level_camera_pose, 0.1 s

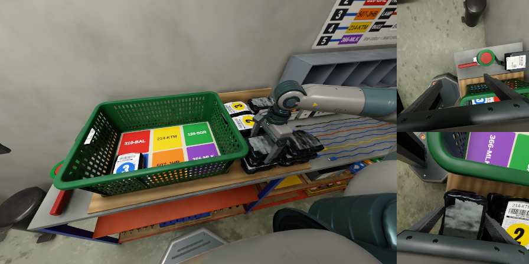R 268 465 350, 0 100 0, -22 0 97, 116. L -534 299 152, 0 100 0, -20 0 98, 128. Base. Head -18 46. Camera 595, 0 72 70, 100 0 0
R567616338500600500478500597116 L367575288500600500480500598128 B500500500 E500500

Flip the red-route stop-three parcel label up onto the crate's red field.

R567605338500600500478500598106 L375572292508600502480500598128 E501500
